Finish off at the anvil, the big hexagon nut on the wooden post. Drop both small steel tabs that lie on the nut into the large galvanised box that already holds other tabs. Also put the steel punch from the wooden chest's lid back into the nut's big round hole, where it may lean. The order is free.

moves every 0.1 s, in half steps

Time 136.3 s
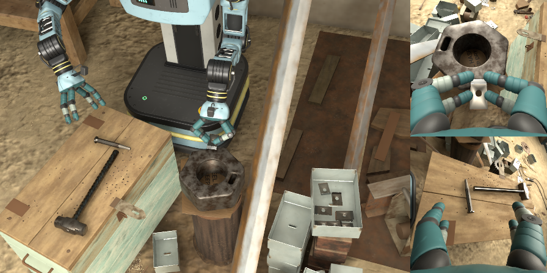C551 R382792519538572442457458420112t519434631i519566631m481566631r481434631e344762625 L481798484483577438403497522012t519514609i519486609m481483610r481517610e503784586

L512548578506506503500
L516554573503504503500r500486490
L524564567502502504500m500513490
L531574563
L542586557499498504500m500514490r500485489
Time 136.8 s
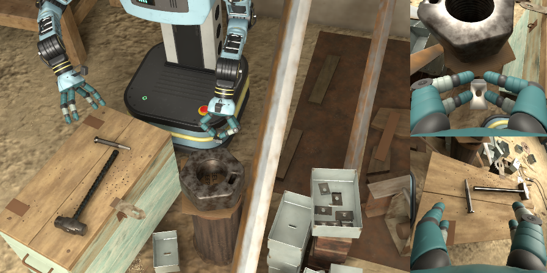C551 R382792519538572442457458420112t519434631i519566631m481566631r481434631e344762625 L486812499480577440403494525012t519514609i519486609m481483610r481517610e509775606

L552592547496494504500e540456557
L565596539492490503500m500514489
L574592532489486503500m500515489r500484488
L587584525486482503500
L598572519483478503500r500483487
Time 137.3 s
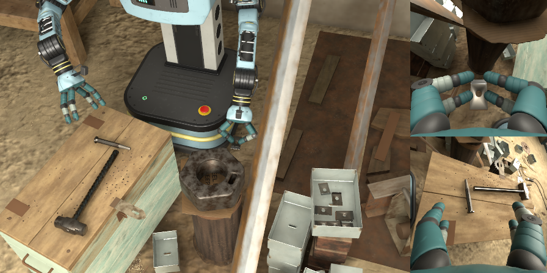C551 R382792519538572442457458420112t519434631i519566631m481566631r481434631e344762625 L499830506483573433402493517012t519514609i519486609m481483610r481517610e517767615

L609554513482474502500m500516488
L619536505483472500500r500483487
L623514493484474496500
L623498481486476495500r500482486
L618480472489478495500m500517487
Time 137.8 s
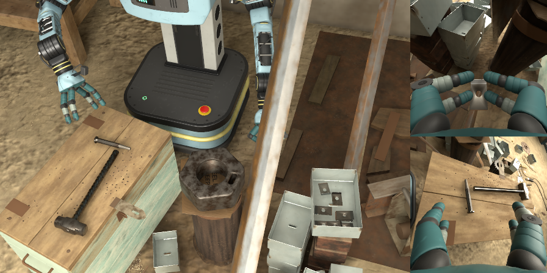C551 R382792519538572442457458420112t519434631i519566631m481566631r481434631e344762625 L528837506498563422400494498012t519514609i519486609m481483610r481517610e525765615

L614468462491480495500
L608456451493482493500m500518487r500481485
L602450442493484493500m500518486e529514467
L594446433494486494500e533516460
L589444427494488494500r500481484e536518451
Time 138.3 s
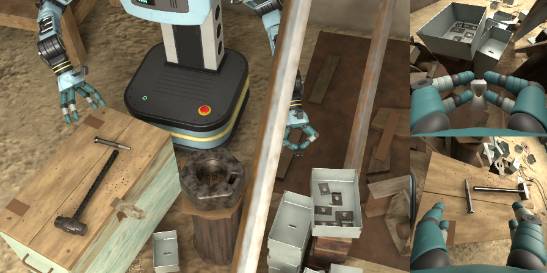C551 R382792519538572442457458420112t519434631i519566631m481566631r481434631e344762625 L552827494510558419401498486012t519514609i519486609m481483610r481517610e533766609

L581446417497490494500m500519485r500480484e535520440
L574450410497492494500r500480483e538522428
L561456401498494496500m500520484e536522416
L548466397
L530480402r500479482
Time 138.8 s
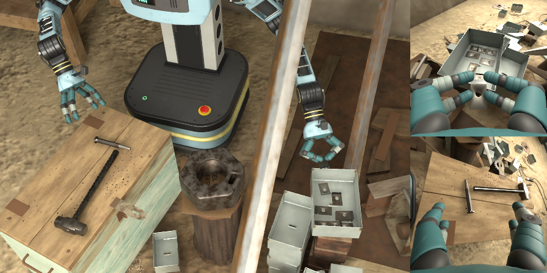C551 R382792519538572442457458420112t519434631i519566631m481566631r481434631e344762625 L567818473515557419402500482012t519514609i519486609m481483610r481517610e542770593

L515492409500500500500m500521483
L501502426
L494508442500502500500m500521482r500478481
L492506465m500522482
L494502483m500522481
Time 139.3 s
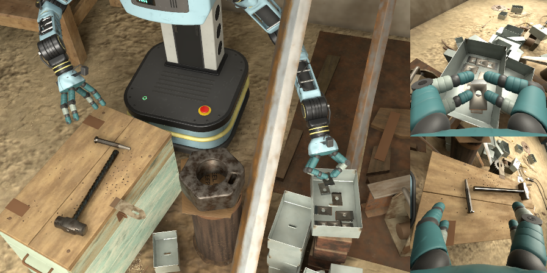C551 R382792519538572442457458420112t519434631i519566631m481566631r481434631e344762625 L567819460515557419402500482012t519514609i519486609m481483611r481517610e544773578

Lr500478480
Lm500522480
Lm500523480r500477480
Lt500506500i500493500m500518481r500482481
Lt500513502i500487502m500513486r500487486
Lm500511487r500489487
